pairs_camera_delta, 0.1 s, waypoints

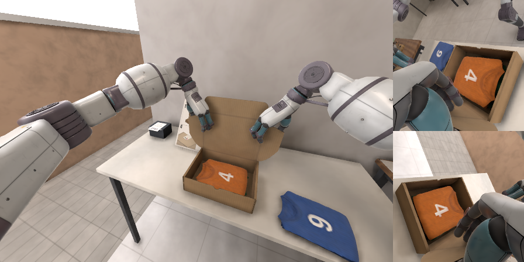R 292 22 606, 13 67 73, -98 21 -1, 46, tips 21 25 153, 30 90 155, 6 92 155. L 16 -31 706, 12 66 74, -63 -53 57, 46, tips 20 -25 153, 30 -90 154, 7 -92 155. Base. Head 17 29. Camera 548, 0 -87 -49

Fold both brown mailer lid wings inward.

R: position x=-2 y=+5 z=-1 rotation rx=+1.9 ry=+5.1 rz=+6.2 grip=-1 thumb thumb_x=+1 thumb_y=+1 thumb_z=+0 index index_x=+0 index_y=+1 index_z=+0 middle middle_x=+0 middle_y=-1 middle_z=+0 | L: position x=-1 y=+6 z=-2 rotation rx=-0.5 ry=-4.6 rz=-6.9 grip=-2 thumb thumb_x=+1 thumb_y=+0 thumb_z=+0 middle middle_x=-1 middle_y=+1 middle_z=+0 | base forward=+0 left=+0 turn_left=+0.0 | head pan=-0.2 tilt=+0.0
